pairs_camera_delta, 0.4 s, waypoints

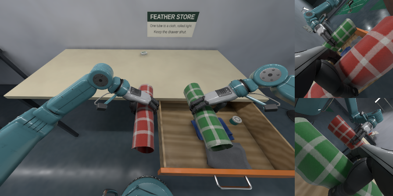R 239 61 432, -15 65 74, -99 -10 -11, 70, tips 15 0 124, 21 85 125, 4 85 126. L -12 61 432, 14 65 74, -99 8 11, 69, tips 15 -5 124, 21 -89 125, 4 -90 125. Base. Head 0 49. Camera 1268, 0 -66 -75

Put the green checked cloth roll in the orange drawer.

R: position x=+0 y=+0 z=+0 grip=-15 thumb thumb_x=+0 thumb_y=+16 thumb_z=+0 index index_x=+0 index_y=-10 index_z=-1 middle middle_x=+0 middle_y=-6 middle_z=-1 | L: position x=+0 y=+0 z=+0 rotation rx=+0.1 ry=-0.3 rz=-0.4 grip=-15 thumb thumb_x=+1 thumb_y=-16 thumb_z=+0 index index_x=+0 index_y=+9 index_z=+0 middle middle_x=+0 middle_y=+6 middle_z=-1 | base forward=+0 left=-13 turn_left=-0.1 | head pan=+0.5 tilt=-0.1
